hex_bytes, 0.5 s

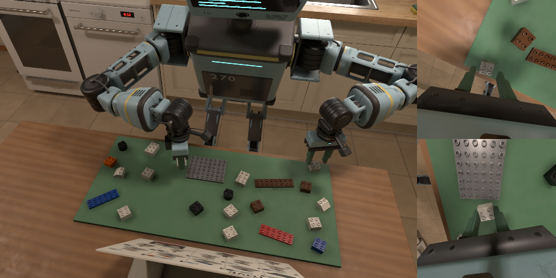R -80 786 647, 1 100 0, 10 0 -100, 31. L 374 787 660, 1 100 1, -99 1 -11, 46. Base. Camera 843, 1 72 69, 100 -1 0

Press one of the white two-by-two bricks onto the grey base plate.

A2587C85D801807ADADBA80080080080080080094A800800800
